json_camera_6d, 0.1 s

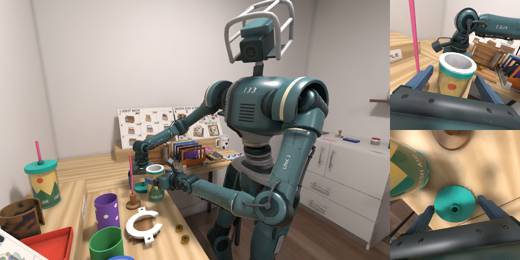R -266 286 941, -1 97 24, -99 2 -15, 105. L -169 207 828, -72 3 69, 68 -17 71, 99. Base. Camera 517, 2 -97 -23
{"right": {"position": [-0.266, 0.286, 0.941], "rotation": [0.151, 0.235, -0.960, -0.989, 0.022, -0.150], "gripper": 0.105}, "left": {"position": [-0.169, 0.207, 0.828], "rotation": [-0.138, -0.986, -0.097, 0.681, -0.166, 0.714], "gripper": 0.099}, "base": [0.000, 0.000, 0.000]}

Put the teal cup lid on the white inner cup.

{"right": {"position": [-0.266, 0.288, 0.942], "rotation": [0.150, 0.234, -0.960, -0.989, 0.020, -0.150], "gripper": 0.105}, "left": {"position": [-0.177, 0.207, 0.836], "rotation": [-0.139, -0.986, -0.093, 0.680, -0.164, 0.715], "gripper": 0.097}, "base": [0.000, 0.000, 0.000]}
